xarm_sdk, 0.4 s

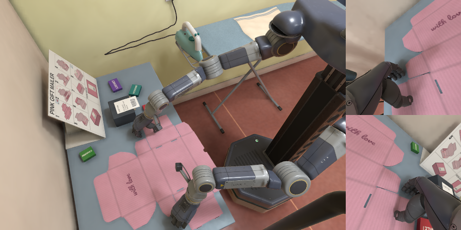R 702 -222 21, -19 -2 -98, 96 -20 -18, 59, tips 15 10 124, 21 83 125, 4 85 125, -12 85 122, -27 87 109. L 681 172 21, -19 -1 -98, -93 -31 18, 59, tips 15 -10 124, 21 -83 125, 4 -85 125, -12 -85 122, -27 -87 109. Base. Camera 773 357 954, -20 -55 -81, -92 38 -3
right.set_servo_cartesian([701.5, -222.1, 21.5, -169.5, 3.0, 78.7])
right.set_gripper_position(524)
right.move_thumb(15.2, 9.8, 124.3)
right.move_index(20.6, 83.3, 125.4)
right.move_middle(4.1, 84.8, 125.4)
right.move_ring(-12.4, 85.1, 121.7)
right.move_little(-27.2, 87.2, 108.8)
left.set_servo_cartesian([680.7, 171.6, 21.2, 169.6, 2.8, -72.3])
left.set_gripper_position(524)
left.move_thumb(15.3, -9.7, 124.2)
left.move_index(20.6, -83.0, 125.2)
left.move_middle(4.1, -84.7, 125.3)
left.move_ring(-12.4, -85.0, 121.6)
left.move_little(-27.2, -87.2, 108.8)
base.move(0.0, 0.0, 0.0)

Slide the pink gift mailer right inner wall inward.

right.set_servo_cartesian([681.4, -221.0, 19.5, -168.4, 3.2, 78.2])
right.set_gripper_position(534)
right.move_thumb(15.3, 9.5, 124.3)
right.move_index(20.9, 84.7, 125.6)
right.move_middle(4.1, 85.5, 125.3)
right.move_ring(-12.5, 85.0, 121.7)
left.set_servo_cartesian([662.4, 172.6, 19.4, 168.5, 3.1, -72.9])
left.set_gripper_position(535)
left.move_thumb(15.4, -9.4, 124.2)
left.move_index(20.9, -84.2, 125.6)
left.move_middle(4.1, -85.5, 125.3)
left.move_ring(-12.4, -85.2, 121.6)
